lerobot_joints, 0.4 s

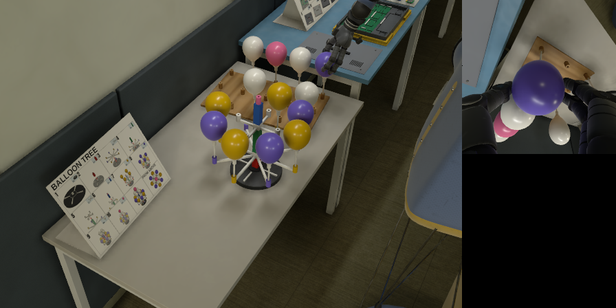R joints 86 95 -109 96 -44 7 -22, 592 -779 939, 39 17 -90, -40 91 0, 86, tips 0 -57 177, 15 52 178, -15 50 178. Torso joints 842. Base. Camera 218 1142 2138, 29 -69 -67, -92 -39 -1
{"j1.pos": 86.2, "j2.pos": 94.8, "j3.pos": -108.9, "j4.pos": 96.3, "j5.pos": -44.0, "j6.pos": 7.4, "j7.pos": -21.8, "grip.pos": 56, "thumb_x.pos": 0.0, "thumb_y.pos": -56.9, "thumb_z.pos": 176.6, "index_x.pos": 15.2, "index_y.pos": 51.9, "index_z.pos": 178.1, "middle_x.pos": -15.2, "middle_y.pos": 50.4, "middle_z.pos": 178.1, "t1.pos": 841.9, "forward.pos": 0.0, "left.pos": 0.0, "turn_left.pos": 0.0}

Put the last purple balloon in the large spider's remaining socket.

{"j1.pos": 90.7, "j2.pos": 96.4, "j3.pos": -106.0, "j4.pos": 99.2, "j5.pos": -51.3, "j6.pos": 6.3, "j7.pos": -20.6, "grip.pos": 46, "thumb_x.pos": 0.0, "thumb_y.pos": -45.2, "thumb_z.pos": 176.4, "index_x.pos": 15.2, "index_y.pos": 39.8, "index_z.pos": 176.9, "middle_x.pos": -15.2, "middle_y.pos": 39.4, "middle_z.pos": 176.9, "t1.pos": 839.6, "forward.pos": 0.0, "left.pos": 0.0, "turn_left.pos": 0.0}
